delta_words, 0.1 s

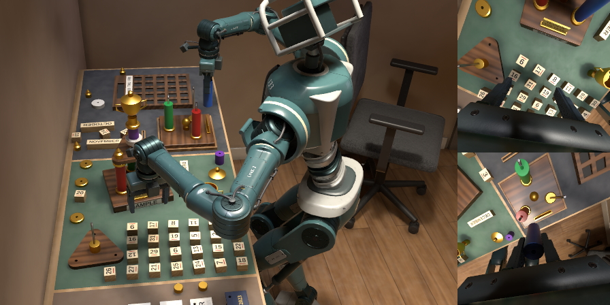R -32 980 1665, 0 100 0, 10 0 100, 31. L -181 1067 1167, -6 99 13, 90 0 43, 86. Base. Camera 1202, 2 60 80, 100 -4 0

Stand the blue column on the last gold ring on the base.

R left 16 up 23 away 39 tipaway 1 cw 8 close 31 L right 0 B500500500
